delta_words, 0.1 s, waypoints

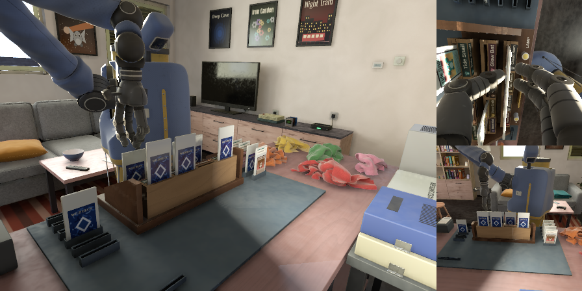R -248 216 753, -3 100 2, -75 -4 66, 15, tips 0 -19 176, 15 19 178, -15 18 178. Base. Camera 436, 1 28 96, 100 -4 0

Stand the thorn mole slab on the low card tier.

R up 25 near 9 tipaway 0 open 1t500499501i500500500m500500500 B500500500
